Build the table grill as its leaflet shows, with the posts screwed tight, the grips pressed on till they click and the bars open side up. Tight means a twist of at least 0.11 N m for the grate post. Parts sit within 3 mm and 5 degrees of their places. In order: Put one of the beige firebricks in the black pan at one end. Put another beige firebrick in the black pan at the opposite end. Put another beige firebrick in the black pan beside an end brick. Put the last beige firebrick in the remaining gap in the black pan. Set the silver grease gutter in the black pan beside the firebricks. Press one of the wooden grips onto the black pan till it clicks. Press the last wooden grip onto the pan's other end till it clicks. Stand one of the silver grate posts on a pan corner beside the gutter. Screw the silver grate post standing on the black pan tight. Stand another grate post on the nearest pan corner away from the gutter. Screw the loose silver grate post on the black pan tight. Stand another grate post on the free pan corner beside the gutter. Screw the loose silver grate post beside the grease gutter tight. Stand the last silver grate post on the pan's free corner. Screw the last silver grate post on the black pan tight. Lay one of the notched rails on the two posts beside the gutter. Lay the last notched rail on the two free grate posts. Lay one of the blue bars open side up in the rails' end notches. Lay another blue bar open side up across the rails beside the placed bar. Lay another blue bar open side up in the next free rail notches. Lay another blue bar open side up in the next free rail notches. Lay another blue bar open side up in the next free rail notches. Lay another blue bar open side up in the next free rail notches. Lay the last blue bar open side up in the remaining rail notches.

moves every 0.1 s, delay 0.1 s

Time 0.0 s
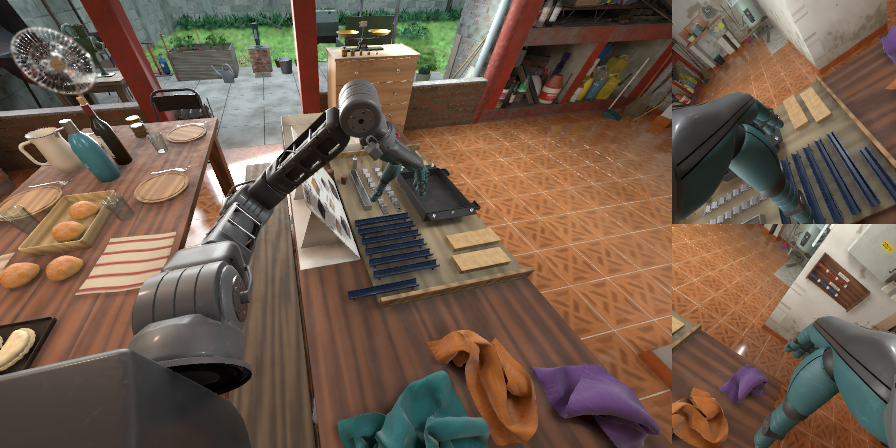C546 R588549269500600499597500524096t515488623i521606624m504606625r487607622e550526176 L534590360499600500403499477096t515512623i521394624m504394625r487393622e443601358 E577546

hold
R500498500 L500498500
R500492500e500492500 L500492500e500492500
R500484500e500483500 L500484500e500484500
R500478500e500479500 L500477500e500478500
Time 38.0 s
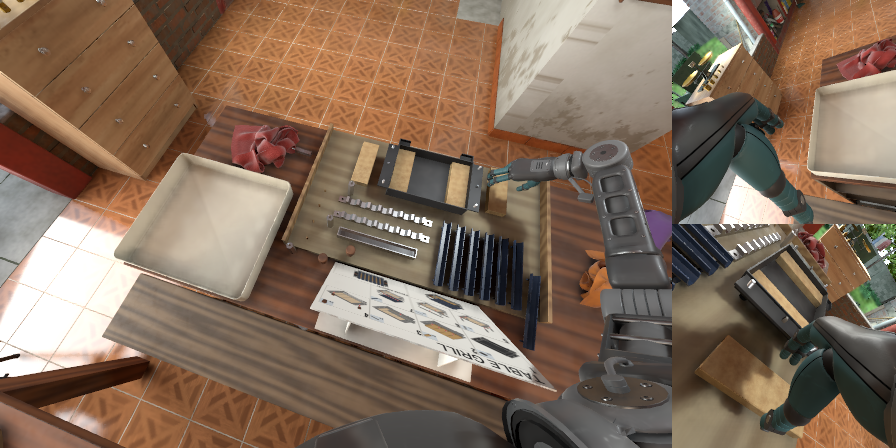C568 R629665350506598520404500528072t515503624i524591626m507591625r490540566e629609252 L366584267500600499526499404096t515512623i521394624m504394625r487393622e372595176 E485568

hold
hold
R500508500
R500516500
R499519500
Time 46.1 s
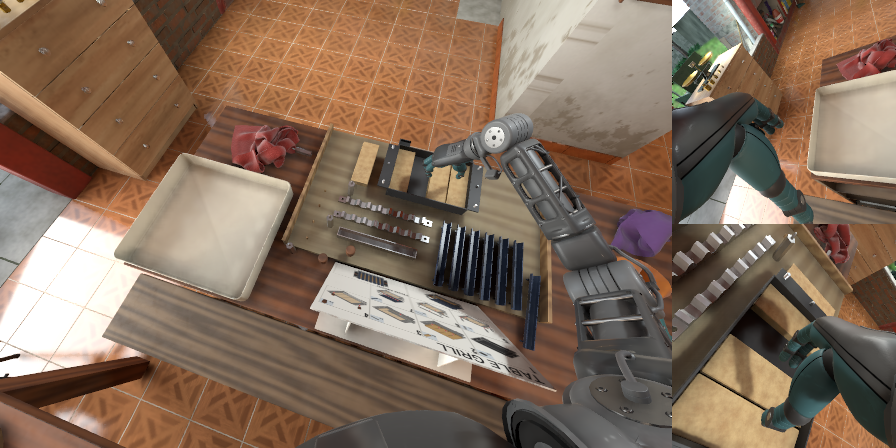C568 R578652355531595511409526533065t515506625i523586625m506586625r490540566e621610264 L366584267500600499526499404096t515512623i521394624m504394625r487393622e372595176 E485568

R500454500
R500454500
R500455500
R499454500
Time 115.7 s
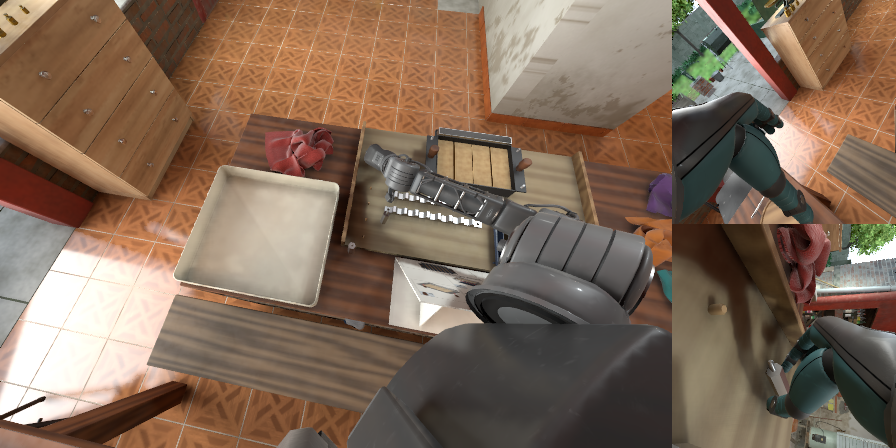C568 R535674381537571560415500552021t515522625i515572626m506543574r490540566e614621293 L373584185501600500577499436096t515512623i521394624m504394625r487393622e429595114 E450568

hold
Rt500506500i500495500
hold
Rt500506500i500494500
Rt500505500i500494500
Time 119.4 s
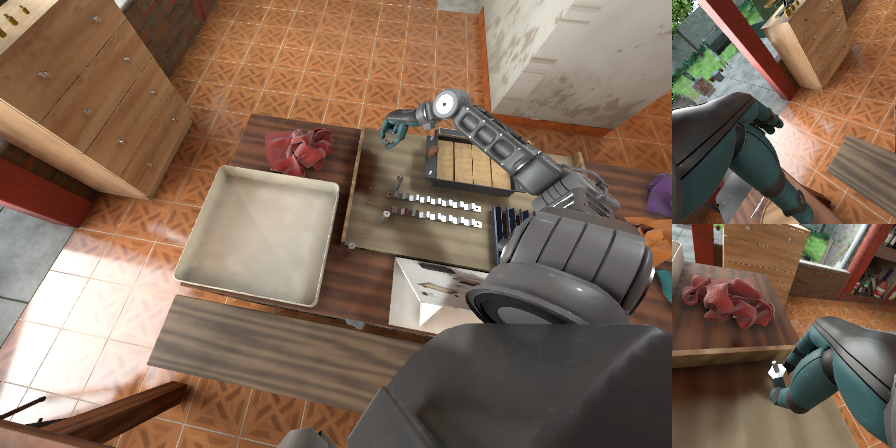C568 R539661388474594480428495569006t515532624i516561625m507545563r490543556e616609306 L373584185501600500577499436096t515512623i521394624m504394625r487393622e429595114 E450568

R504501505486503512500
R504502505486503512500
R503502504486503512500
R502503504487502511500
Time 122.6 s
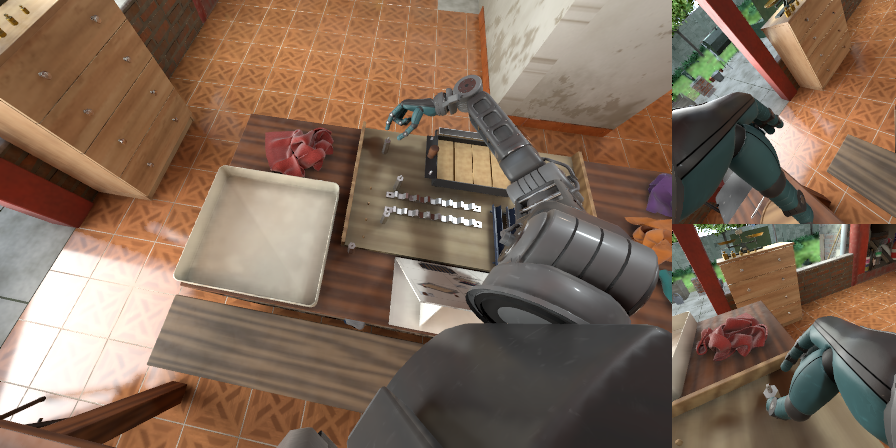C568 R544653395447571454434499575023t516520624i516574625m506543574r490540566e608611314 L373584185501600500577499436096t515512623i521394624m504394625r487393622e429595114 E450568

hold
hold
hold
R500490501
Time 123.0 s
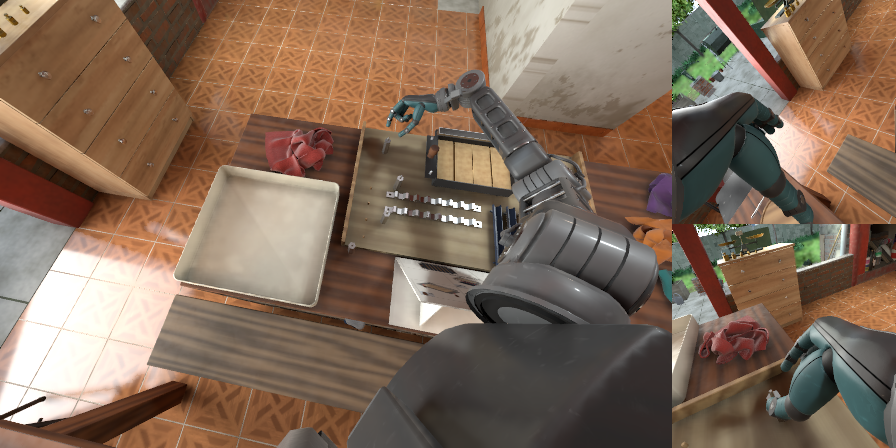C568 R544652395447571454434499575023t516520624i516574625m506543574r490540566e608610314 L373584185501600500577499436096t515512623i521394624m504394625r487393622e429595114 E450568

R500482500
R500486500
hold
hold
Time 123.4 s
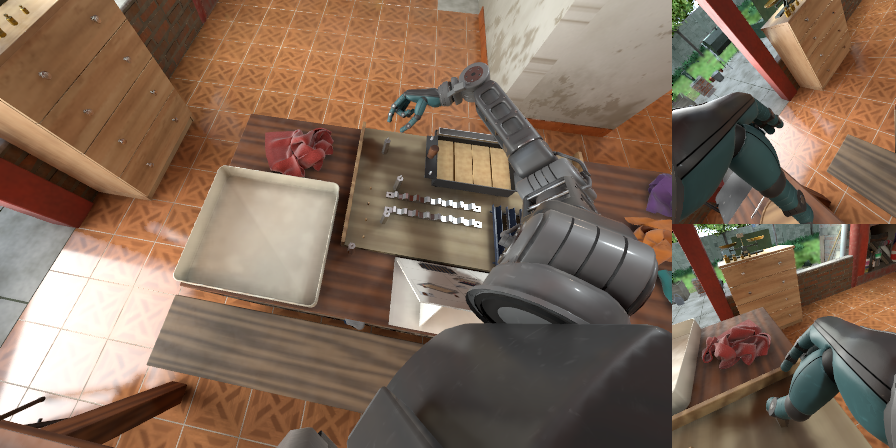C568 R544647395447571454434499575023t516520624i516574625m506543574r490540566e609609314 L373584185501600500577499436096t515512623i521394624m504394625r487393622e429595114 E450568

hold
R500499500
R500495500e500495500 L500496500e500496500
R500489500e500488500 L500488500e500488500
R500481500e500481500 L500480500e500481500
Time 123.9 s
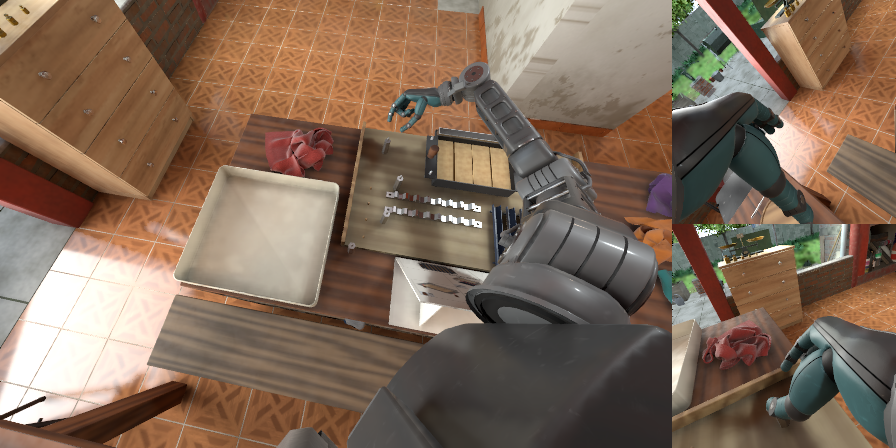C568 R544647395447571454434499575023t516520624i516574625m506543574r490540566e609608314 L373584185501600500577499436096t515512623i521394624m504394625r487393622e429595114 E450568

R500476500e501478500 L500476500e499476500
R500475500e501478500 L500475500e498475500
R500477500e501479500 L500477500e499477500
R500480500e500480500 L500480500e500480500
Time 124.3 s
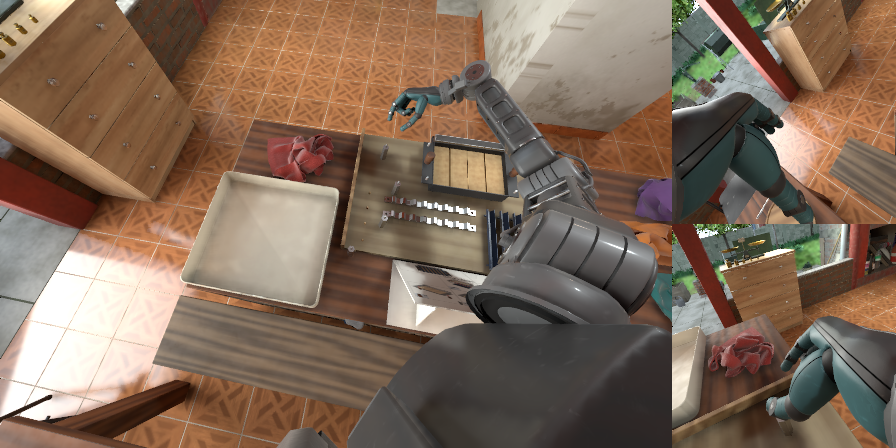C568 R544646395447571454434499575023t516520624i516574625m506543574r490540566e610608314 L373582185501600500577499436096t515512623i521394624m504394625r487393622e428593114 E450568

R500481500e500480500 L500481500e500481500
R500481500e500480500 L500481500e500481500
R500480500e500480500 L500481500e500480500
R500484500e499481500 L500484500e501483500
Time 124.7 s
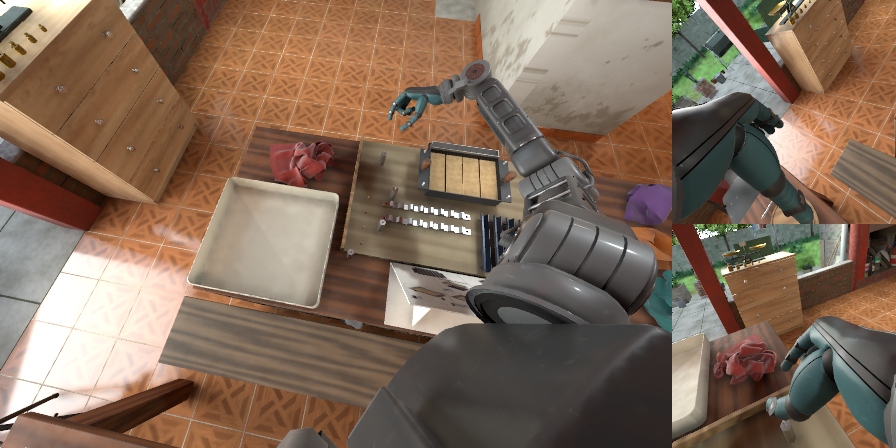C568 R544645395447571454434499575023t516520624i516574625m506543574r490540566e610607314 L373582185501600500577499436096t515512623i521394624m504394625r487393622e428592114 E450568

R500491500e498486500 L500491500e502490501
hold
hold
hold
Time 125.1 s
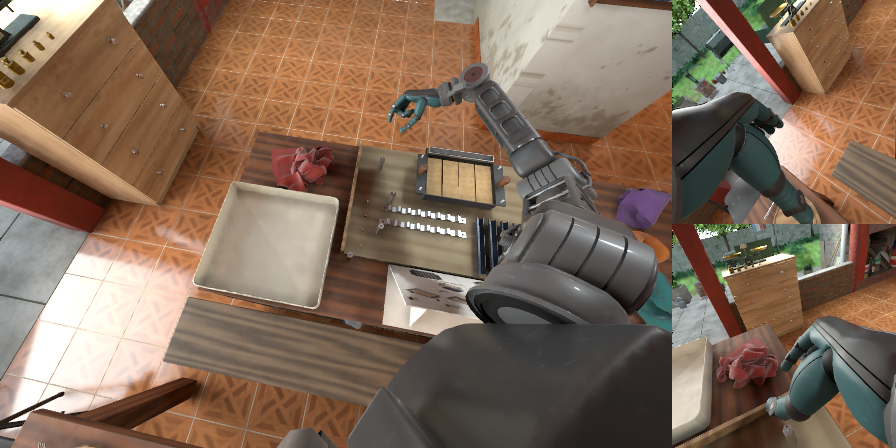C568 R544648395447571454434499575023t516520624i516574625m506543574r490540566e609609314 L373584185501600500577499436096t515512623i521394624m504394625r487393622e429595114 E450568

hold
hold
B496498494
B487493479
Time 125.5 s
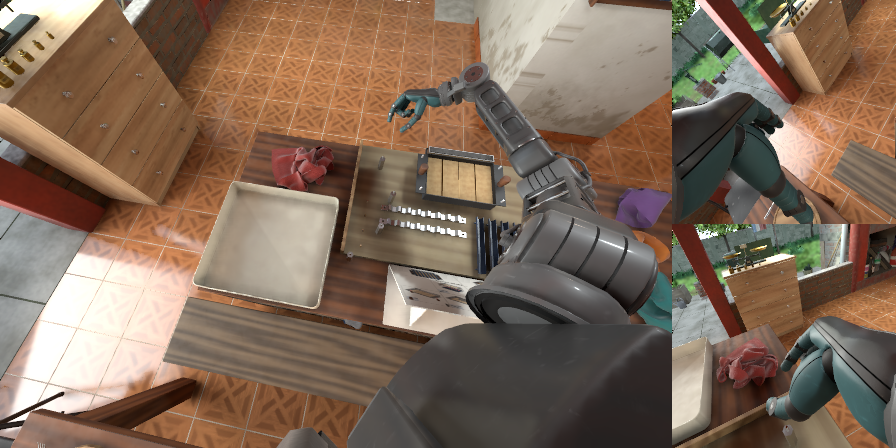C568 R544647395447571454434499575023t516520624i516574625m506543574r490540566e610608314 L373584185501600500577499436096t515512623i521394624m504394625r487393622e429595115 E450568

B477487461
Rt499500500 B470482449
B468480445
B472481450
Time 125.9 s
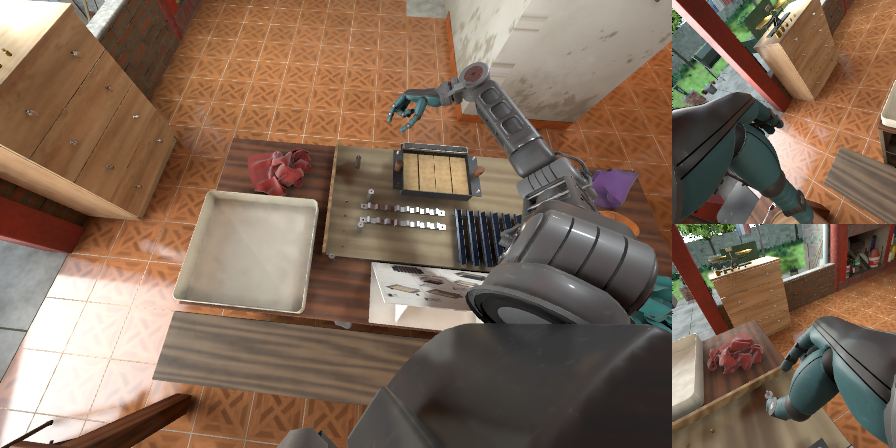C568 R544647395447571454434499575023t515520624i516574625m506543574r490540566e610608314 L373584185501600500577499436096t515512623i521394624m504394625r487393622e429595114 E450568

B481485464
B492492483
hold
hold
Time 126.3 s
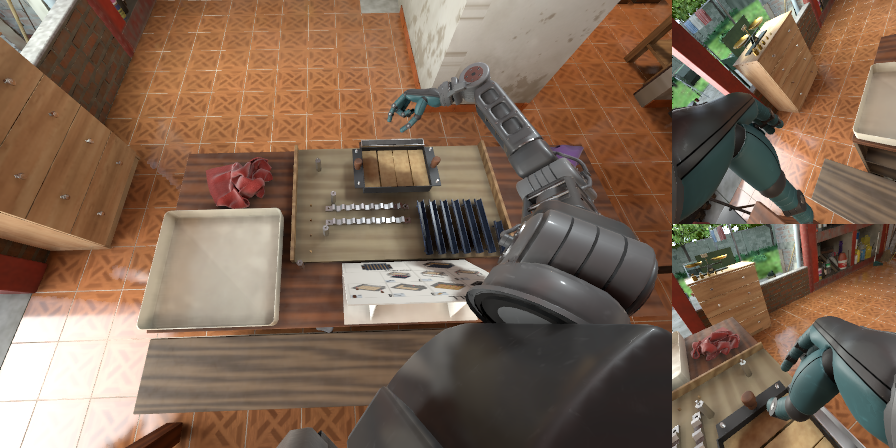C568 R545647395447571454434499575023t515520624i516574625m506543574r490540566e609608314 L373584185501600499577499436096t515512623i521394624m504394625r487393622e429595114 E450568

hold
hold
hold
hold
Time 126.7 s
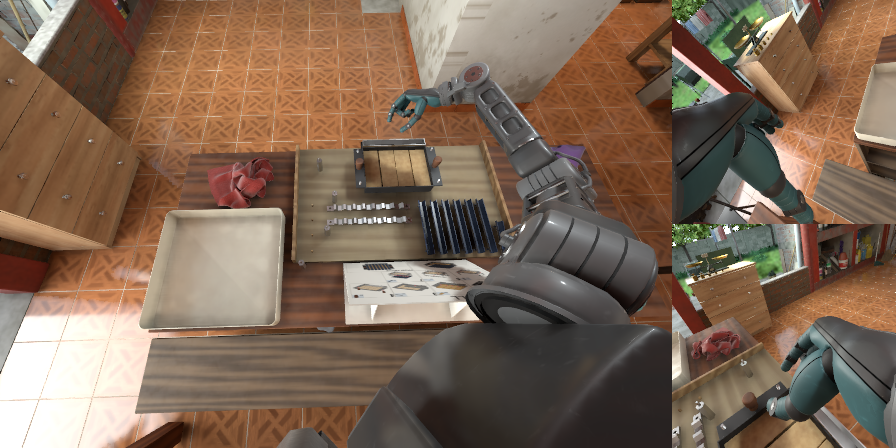C568 R544647395447571454434499575023t515520624i516574625m506543574r490540566e609608314 L373584185501600500577499436096t515512623i521394624m504394625r487393622e429595114 E450568

R491497499502498498500t501501500i500498500
R481496498505496496500t501507499i500493499m500500499r500500499
R469503498509493494500t501503500i500497500m500500499r501500500
R460514496512490493500t500508499i500492498m500500498r500500499
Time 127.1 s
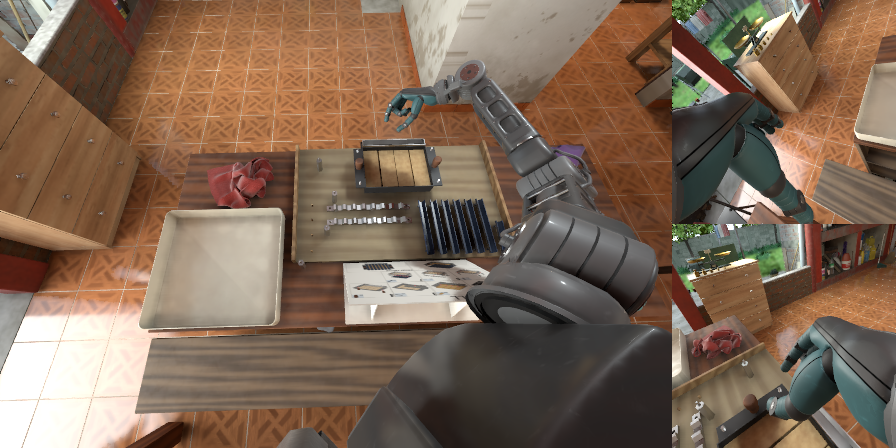C568 R540646395450574455432498573020t515522624i516571625m506543574r490540566e609608315 L373584185501600500577499436096t515512623i521394624m504394625r487393622e429595114 E450568

R455519495513489492500t499498501i499502501m500500501r500500501
R455521495513490491500i499503501
R455520495513490491500
R455520495513489492500t500498500i500501500
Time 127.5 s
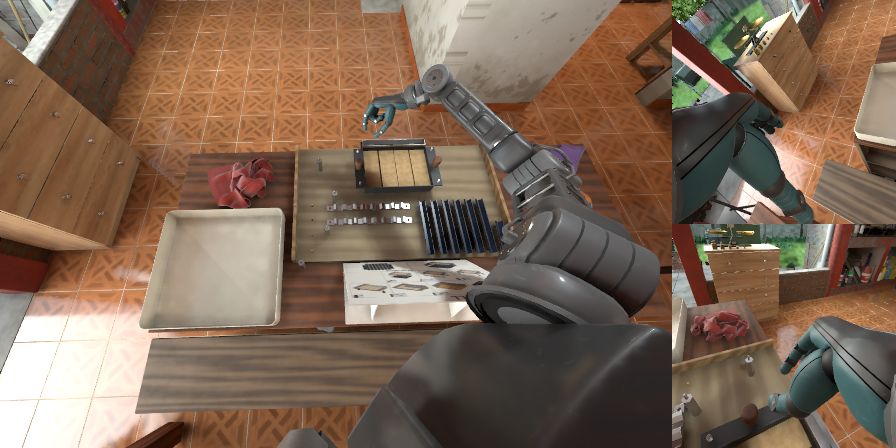C568 R522654393466587464421494561018t515524624i515571626m506543574r490540566e603609320 L373584185501600499577499436096t515512623i521394624m504394625r487393622e429595114 E450568

R455521495513489492500
R455521495513490491500
R455521495513490491500
R455521494513490492500
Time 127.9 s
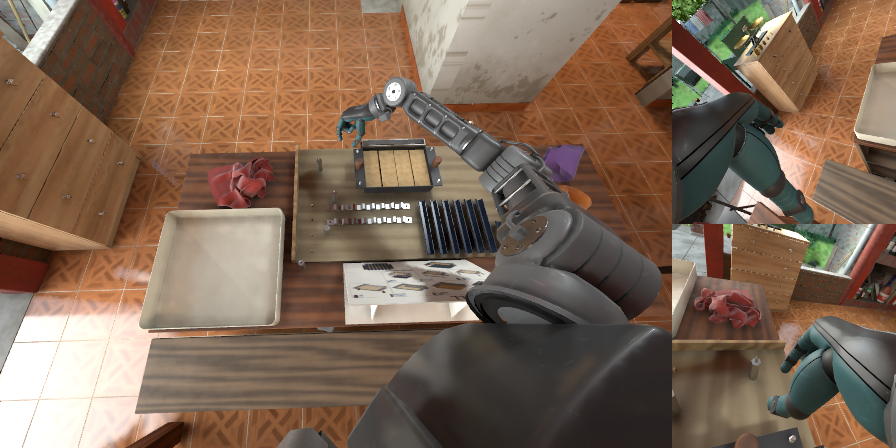C568 R503664391483596478411495545020t515522624i515572626m506543574r490540566e591612325 L373584185501600499577499436096t515512623i521394624m504394625r487393622e429595114 E450568

R457521494513490492500
R461521494513490492500
R471519497509493494500
R482516498505496497500
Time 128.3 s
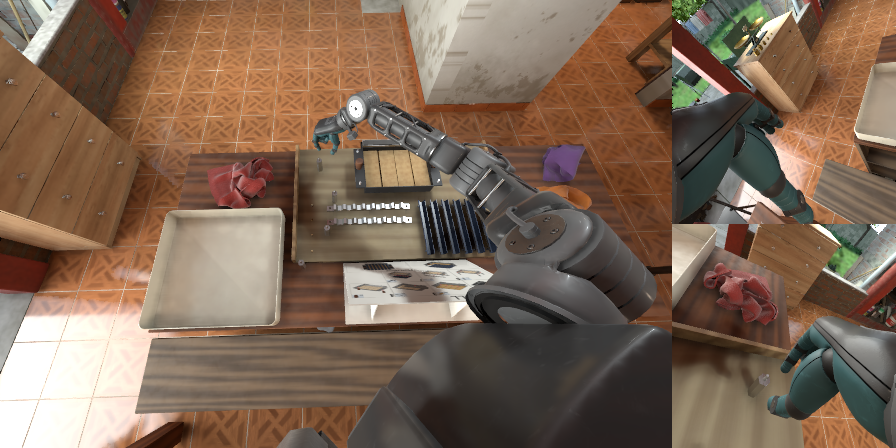C568 R485673389497600495405499530020t515522624i515572626m506543574r490540566e577616327 L373584185501600499577499436096t515512623i521394624m504394625r487393622e429595114 E450568

R492509499
hold
R500500500
hold
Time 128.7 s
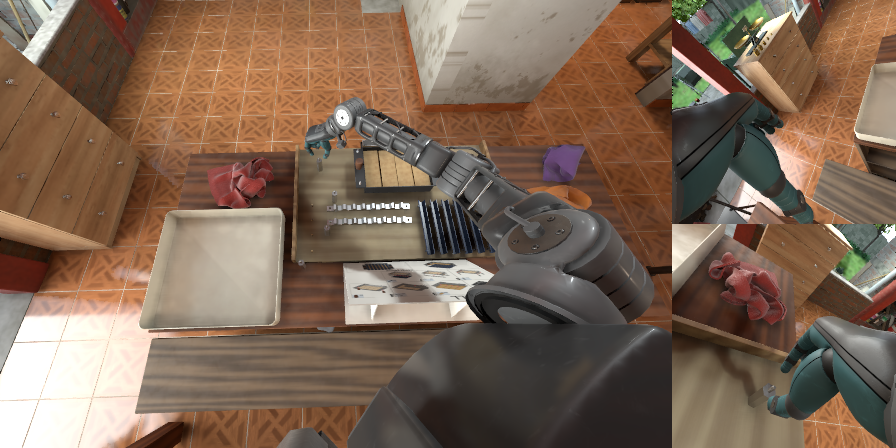C568 R480678388500600500404500527020t515522624i515572626m506543574r490540566e571617327 L373584185501600500577499436096t515512623i521394624m504394625r487393622e429595114 E450568

R500502500
R500510500
R501519500
R501522499
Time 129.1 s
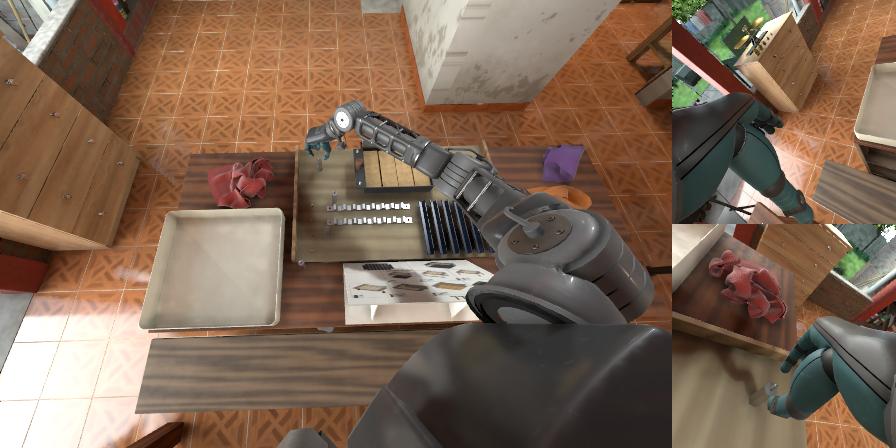C568 R480681388500600500404500527020t515522624i515572626m506543574r490540566e571618326 L373584185501600500577499436096t515512623i521394624m504394625r487393622e429595114 E450568

R500520499
R500512500
R500504500
hold
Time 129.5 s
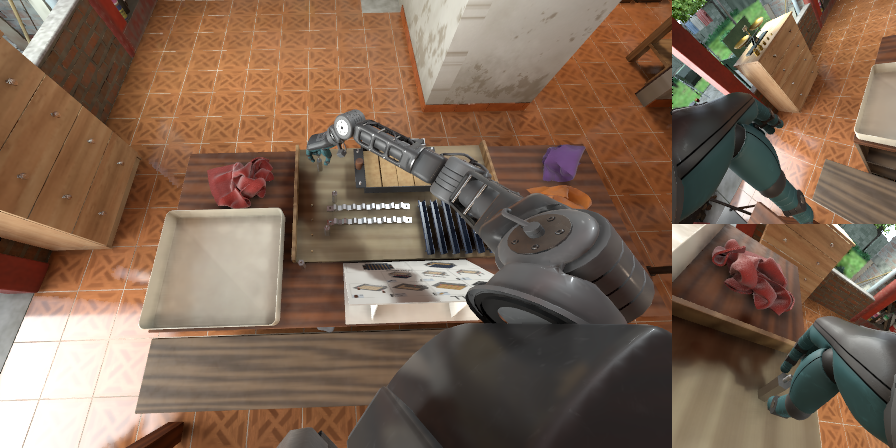C568 R480688388500600500404500527020t515522624i515572626m506543574r490540566e568620325 L373584185501600500577499436096t515512623i521394624m504394625r487393622e429595114 E450568

Rt500506500i500492500
Rt500512500i500486500
Rt500512500i501487500
Rt500507500
Rt500501499i501494498
